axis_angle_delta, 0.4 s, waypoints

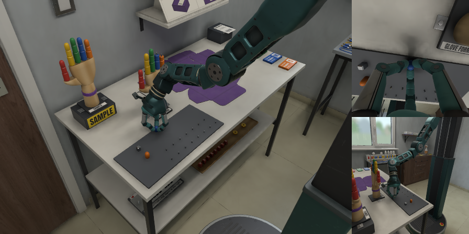R 513 74 31, 0 0 -100, -25 -97 0, 11, tips 0 -13 152, 12 7 152, -13 7 152. Base. Camera -147 542 790, 57 -49 -66, -66 -75 -1

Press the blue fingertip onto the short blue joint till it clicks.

position: 0.0 -0.1 2.7; gripper: 1.7; thumb: 0.0 2.3 -1.5; index: -2.9 -1.7 -2.4; middle: 2.9 -1.7 -2.4
base: 0.0 0.0 0.0
